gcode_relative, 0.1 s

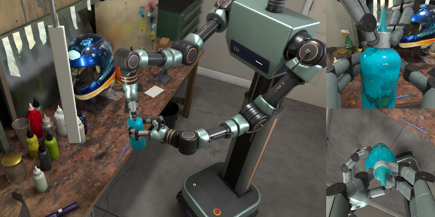R 656 -52 1119, -4 17 -98, -40 -90 -14, 14, tips 0 -16 145, 12 18 147, -12 12 145. L 653 -41 1071, 45 -88 -14, -89 -45 -4, 55, tips 0 36 144, 12 -36 147, -12 -36 147. Camera 1066 714 1845, -46 -64 -62, -84 53 7

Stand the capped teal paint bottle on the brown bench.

T1 G91 G1 X-0.1 Y0.0 Z1.1 A0.0 B0.0 C0.0 S0.4
T2 G91 G1 X-0.1 Y0.0 Z0.6 A0.0 B0.0 C0.0 S39.6
